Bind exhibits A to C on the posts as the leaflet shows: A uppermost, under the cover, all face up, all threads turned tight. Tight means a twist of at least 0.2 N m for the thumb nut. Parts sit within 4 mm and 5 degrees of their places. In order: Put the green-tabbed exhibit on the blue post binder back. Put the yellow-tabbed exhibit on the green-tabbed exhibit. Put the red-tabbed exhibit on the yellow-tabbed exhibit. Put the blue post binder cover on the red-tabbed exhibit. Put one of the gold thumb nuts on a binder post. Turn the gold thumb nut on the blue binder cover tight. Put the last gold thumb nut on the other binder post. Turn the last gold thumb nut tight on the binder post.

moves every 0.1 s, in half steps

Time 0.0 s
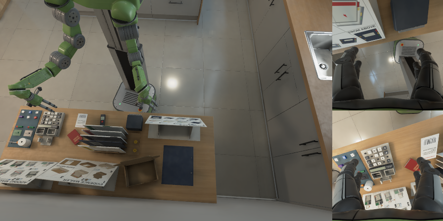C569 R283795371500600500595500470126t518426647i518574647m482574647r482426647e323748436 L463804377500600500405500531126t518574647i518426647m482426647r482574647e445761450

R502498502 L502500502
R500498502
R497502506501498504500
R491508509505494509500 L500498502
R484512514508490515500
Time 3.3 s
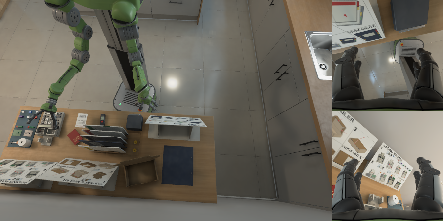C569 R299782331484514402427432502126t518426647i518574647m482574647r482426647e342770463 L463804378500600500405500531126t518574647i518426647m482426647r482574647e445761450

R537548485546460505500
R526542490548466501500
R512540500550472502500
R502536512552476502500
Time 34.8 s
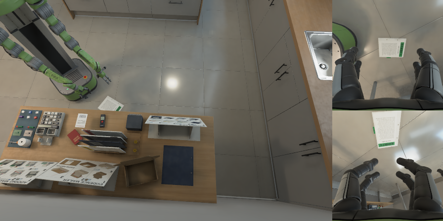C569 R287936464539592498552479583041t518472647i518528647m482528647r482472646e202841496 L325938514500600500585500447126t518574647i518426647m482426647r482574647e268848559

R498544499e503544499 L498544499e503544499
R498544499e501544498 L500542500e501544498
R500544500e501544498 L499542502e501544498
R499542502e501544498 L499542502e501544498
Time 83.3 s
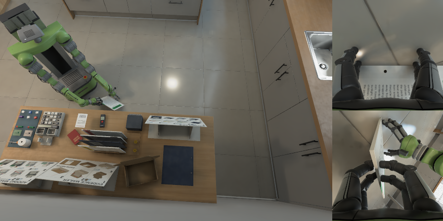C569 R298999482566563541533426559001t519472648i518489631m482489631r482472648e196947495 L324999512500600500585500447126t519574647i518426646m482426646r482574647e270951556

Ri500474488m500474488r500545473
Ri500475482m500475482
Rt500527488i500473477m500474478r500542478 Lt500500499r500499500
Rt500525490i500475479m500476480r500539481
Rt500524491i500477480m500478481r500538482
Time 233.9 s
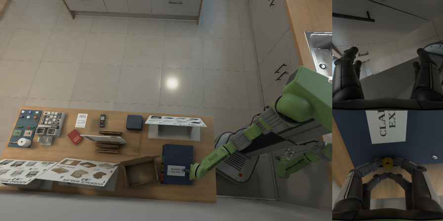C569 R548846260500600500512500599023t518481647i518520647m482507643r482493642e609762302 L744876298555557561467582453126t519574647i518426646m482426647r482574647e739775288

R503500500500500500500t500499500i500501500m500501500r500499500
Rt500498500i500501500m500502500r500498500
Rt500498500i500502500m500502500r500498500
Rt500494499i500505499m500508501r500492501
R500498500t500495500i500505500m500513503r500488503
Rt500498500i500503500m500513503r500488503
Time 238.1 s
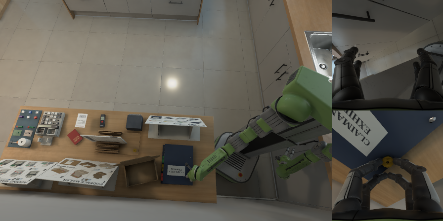C569 R547846257500600500573500569020t518483646i518518646m482506642r482493642e609772301 L744876298554557561467582453126t519574647i518426646m482426647r482574647e738775287

R482498493500622500500i500476490m500491496r500509496
R482498498500624500500t500516494i500477491m500492497r500508497
R480498503499624501500t500514494i500478491r500507497e487496496
R482498507500624500500t500513495i500479492m500494498r500506498e490496498
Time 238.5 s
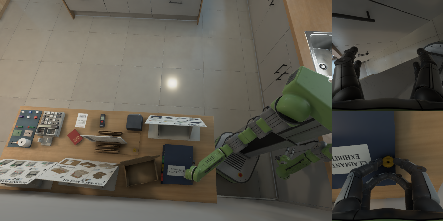C569 R543846256500600500599500487019t518483646i518519647m482506642r482494642e605770299 L744876298555557561467582453126t519574647i518426646m482426647r482574647e739775288

R484498510500624500500t500512496i500480493m500495499r500504499e490496498
R487500513500624500500t500511496i500482494m500497499r500503499
R490500515500624500500t500510496i500483494m500498499r500502499
R493500518500624500500t500509497i500486495m500500499r500499500
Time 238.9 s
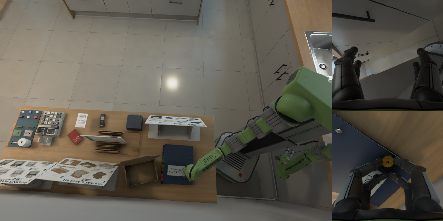C569 R540846259500600500542500409020t518483647i518519647m482506643r482493643e604769300 L744876298555557561467582453126t519574647i518426646m482426647r482574647e739775288

R497500520500624500500t500507497i500488496m500502500r500498501
R503500520500624500500t500507498i500489497m500502501r500498501
R507500518500624500500
R510500516500624500500t500509497i500487496m500499500r500501500
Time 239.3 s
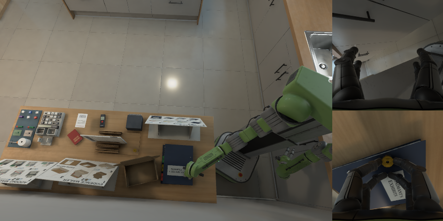C569 R540846263500600499455499411021t518482647i518519647m482508643r482491643e605768302 L744876298554557561467582453126t519574647i518426646m482426647r482574647e739775288

R514500514500622500500
R517500512500622500500t500508497i500489496m500500499r500499500
R518500507501624499500i500491497m500502501
R520500503500624497500t500507498i500492497m500503501r500497501
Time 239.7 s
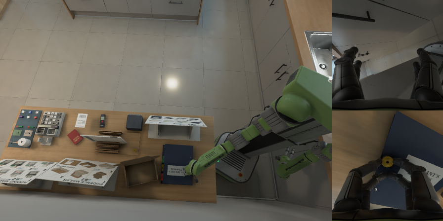C569 R543846265500600500402500479020t518482647i518518647m482508643r482491643e608766303 L744876298555557561467582453126t519574647i518426646m482426647r482574647e739775288

R518500499500624500500i500491497m500502501r500498501
R517500495500624500500t501508497i500489496m500499500r500501500e513496504
R517500492500624500500e510498502
R514500486500624500500
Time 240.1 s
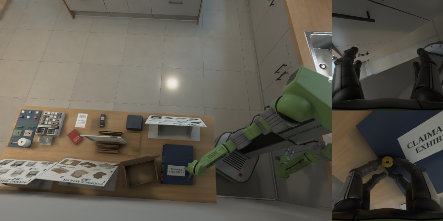C569 R547846264500600500422500563020t518482647i518518647m482508644r482490644e610765304 L744876298555557561467582453126t519574647i518426646m482426647r482574647e739775288

R510500485500624500500t500508497
R506500483500624500500
R503500483500616500500i499490497m500501500r500499500
R500500489500574500500
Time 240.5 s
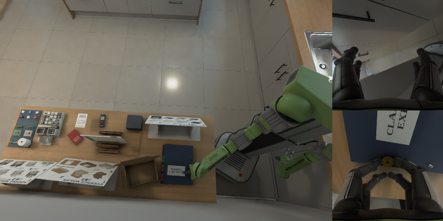C569 R549846261500600500499500600020t518482647i518519647m482508644r482491644e610763302 L744876298555557561467582453126t519574647i518426646m482426647r482574647e738775287

R500500494499528499500t500506498i500492498
Rt500502499i500497499m500499500r500501500
R501500501500500500500t500499500i500500499m500499500r500501500
Rt500498500i500501500m500501500r500499500
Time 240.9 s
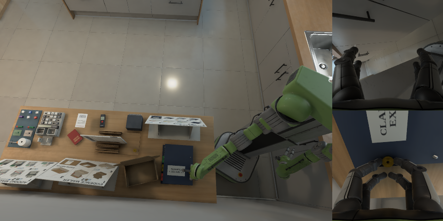C569 R548846260500600500512500599022t518482647i518520647m482508644r482491644e609762302 L744876298555557561467582453126t519574647i518426646m482426647r482574647e738775287

Rt500498500i500501500m500503500r500497500
Rt500497500i500502500m500504500r500496500
Rt500495500i500506500m500509501r500491501
Ri500507500m500512502r500490502
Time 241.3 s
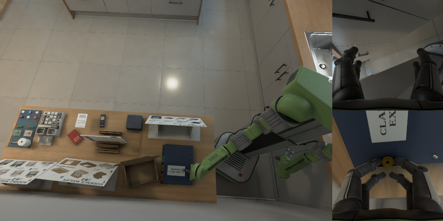C569 R549846260500600500512500599028t518478647i518522647m482512644r482486644e610762302 L744876298555557561467582453126t519574647i518426646m482426647r482574647e738775287

Rm500511502r500490502
Rm500508502
R500498503500492500500r500496501
R500498508500450500500
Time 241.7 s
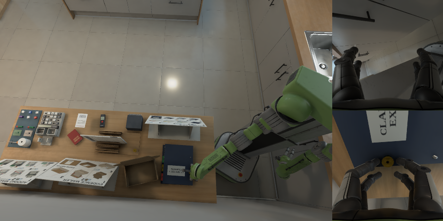C569 R549846260500600500509500600036t518475647i518527647m482523646r482477646e610762302 L744876298554557561467582453126t519574647i518426646m482426647r482574647e738775287

R498498516500406500500i500499500
R496500518499382501500i500498500m500501500r500499500
R493500515499376501500i500497500
R490498515500376500500i500498500
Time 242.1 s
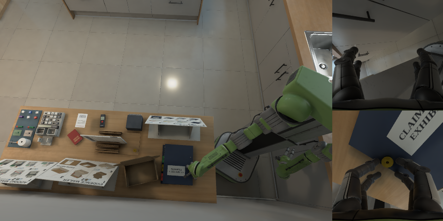C569 R548846263500600499447500585035t518475647i518526647m482524646r482476646e611764304 L744876298555557561467582453126t519574647i518426646m482426647r482574647e738775287

R486498511500376500500e496514501
R484500507500376500500e492516500 Le503504503
R482498504500376500500
R480496500500376500500
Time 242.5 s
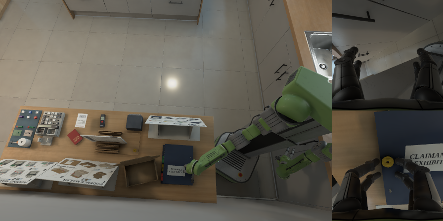C569 R544846265500600499400500500034t518475647i518525647m482525646r482476646e609767304 L744876298555557561467582453126t519574647i518426646m482426647r482574647e739775288

R483500497500376500500
R485500493499378501500
R486498489499378501500
R490498484500376503500
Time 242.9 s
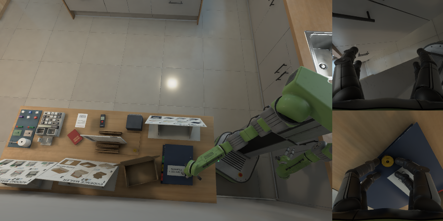C569 R541846264500600499437500422034t518475647i518525647m482525646r482476646e606768302 L744876298555557561467582453126t519574647i518426646m482426647r482574647e739775288

R495498483501376501500
R497498483500376500500
R500500483500376500500
R506500483500376500500
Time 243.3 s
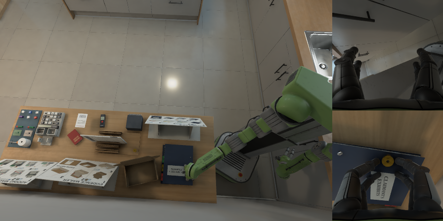C569 R540846260500600500522500403034t518475647i518525647m482525646r482476646e604768300 L744876298555557561467582453126t519574647i518426646m482426647r482574647e739775288

R509498483499376501500
R514498486499376501500
R517500489500378500500
R518500493500378500500
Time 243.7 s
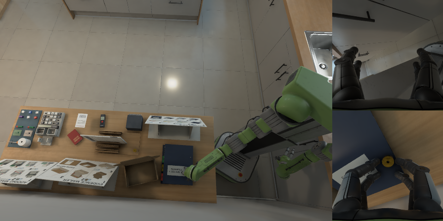C569 R541846257500600499585500447034t518475647i518525647m482525646r482476646e605770299 L744876298555557561467582453126t519574647i518426646m482426647r482574647e739775288

R518500496500376500500
R521502502500376500500
R518500504499376501500t500503500i500497500m500498500r500502500
R517500509499376501500t500505500i500495500m500495500r500504500
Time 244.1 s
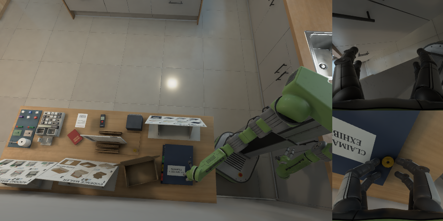C569 R546846256500600500590500543033t518476647i518524647m482525646r482476646e608772301 L744876298555557561467582453126t519574647i518426646m482426647r482574647e739775288

R515500513500384500500t500505500i500495500
R511500509500426500500t500505500i500495500m500495500r500504500
R503500503t500504500i500495500m500495500r500504500
R500500500500496500500t500501500i500499500r500504500
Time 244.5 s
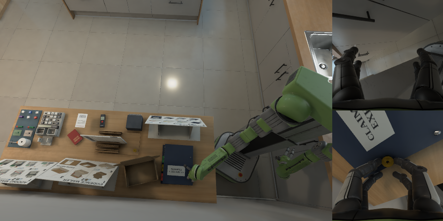C569 R548846258500600500554500584023t518481647i518520647m482519646r482480646e610773302 L744876298554557561467582453126t519574647i518426646m482426647r482574647e739775288

Rt500504499i500495498m500497499r500503499
R499500499500508500500t500510496i500486495m500489496r500510496
R494500494500546500500t500516494i500477491m500482492r500518493
R489500491501586501500t500516493i500475490m500482492r500518492
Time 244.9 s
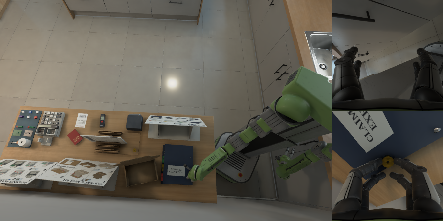C569 R547846258500600500564500576020t518483646i518519646m482508643r482491643e609773302 L744876298555557561467582453126t519574647i518426646m482426647r482574647e739775288

R486500491501608501500t500517493i500475489m500487494r500513494
R485498493500612500500t500512496i500482494m500497499r500503499
R483498497500614500500t500510497i500484495m500499500r500501500
R483500500499614501500
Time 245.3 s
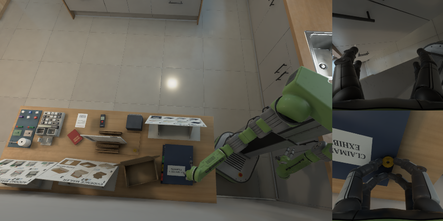C569 R545846256500600500598500518020t518483647i518519647m482506642r482493642e606771299 L744876298554557561467582453126t519574647i518426646m482426647r482574647e739775288

R484500504499612501500t501508497i500487496m500501501r500499501
R486500508500612500500t501507497i500488496m500502501r500498501e490498498 Le499500499
R486500511500612500500t501506498i500490497m500504502r500496502
R487500513500612500500t500505498i500491497m500504501r500496501
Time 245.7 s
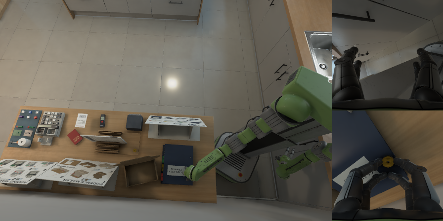C569 R541846258500600500574500432021t519483647i518519647m482508643r482491644e604770299 L744876298554557561467582453126t519574647i518426646m482426647r482574647e739775288

R493500515500614500500i500491498
R496500518501614501500t500507498i500489497m500500499r500500499
R501500518501612501500t500512496i500482494m500492497r500508497
R503500517500612500500t500518493i500474489m500485493r500516493
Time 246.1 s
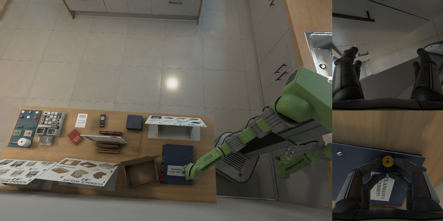C569 R540846261500600500501500400020t518483647i518519647m482509643r482490643e604768300 L744876298555557561467582453126t519574647i518426646m482426647r482574647e739775288

R505500517500614500500r500514494
R510500516500614500500t501518492m500489495
R513500513500612500500
R514500511500612500500
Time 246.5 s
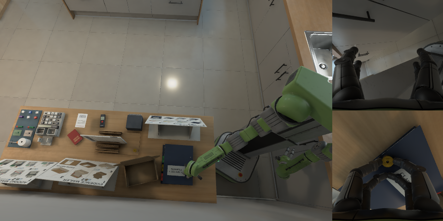C569 R541846264500600500428500431019t518483647i518518647m482505642r482494642e606767302 L744876298555557561467582453126t519574647i518426646m482426647r482574647e739775288

R515500507500614500500e517500509
R518500504501614501500e515502507
R517500500501614501500e514498506
R517500497500606500500e511496503
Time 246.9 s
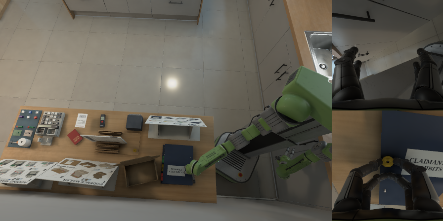C569 R544846265500600500400500495019t518483647i518518647m482505642r482494642e609767304 L744876298555557561467582453126t519574647i518426646m482426647r482574647e739775288

R510500499500568500500
R504500499500528500500
hold
hold
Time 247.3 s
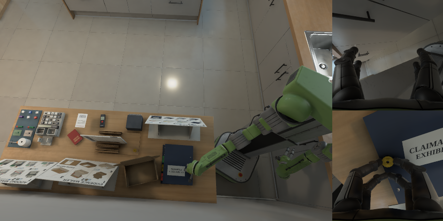C569 R546846265500600500406500535019t517483647i518518647m482505642r482494642e610766304 L744876298555557561467582453126t519574647i518426646m482426647r482574647e738775287

R503500500499520499500
R506500497499540499500
R506500497500548500500
R506500497500546500500
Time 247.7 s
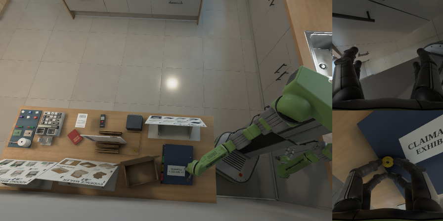C569 R547846264500600500416500554020t517483647i518519647m482505642r482494642e610766304 L744876298555557561467582453126t519574647i518426646m482426647r482574647e738775287

R504500499500530500500i499474489
Ri499474489
Ri498474489
R500500500500502500500i498474489
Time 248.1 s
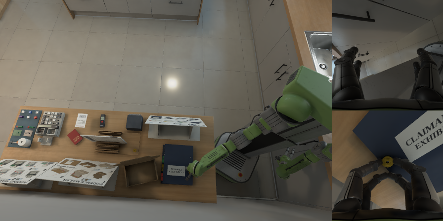C569 R547846264500600500423500564020t517483647i518518647m482505642r482494642e610765304 L744876298554557561467582453126t519574647i518426646m482426647r482574647e738775287

R500500500500506500500i498475489
R503500497500522500500i498475489
R504500496500540500500t502519492i498475489
R506500494500548500500i498474489
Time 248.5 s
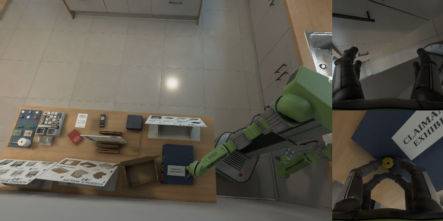C569 R547846263500600499433500574020t518483647i518519647m482505642r482494642e610765304 L744876298554557561467582453126t519574647i518426646m482426647r482574647e738775287

R506502497501546499500i498474489
R504500499500530500500t500516493i498475489
Ri498476491m500491496r500509496
R506500503t500515494i498477491
